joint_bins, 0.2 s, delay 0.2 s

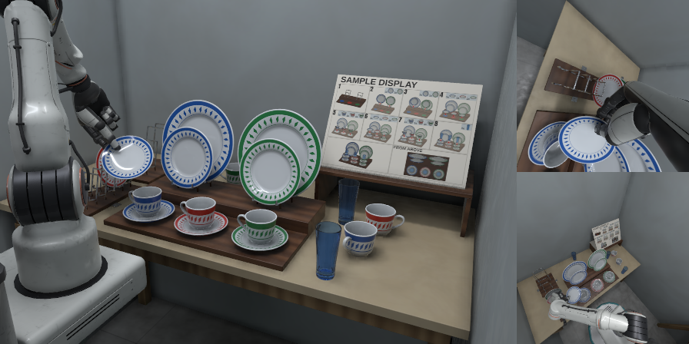R joints -41 8 109 -43 55 -26, 515 262 965, 18 -61 -77, 53 72 -44, 0, tips 22 58 176, 34 76 178, 9 76 177, -14 60 80, -31 59 72. Torso joints 454. Base. Camera -469 -672 1367, 85 40 -35, 43 -90 1

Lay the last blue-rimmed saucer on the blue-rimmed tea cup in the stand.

126 129 132 126 135 101 1 128 128 128 128 128 128 128 128 128 128 128 128 128 128 128 128 128 128 128
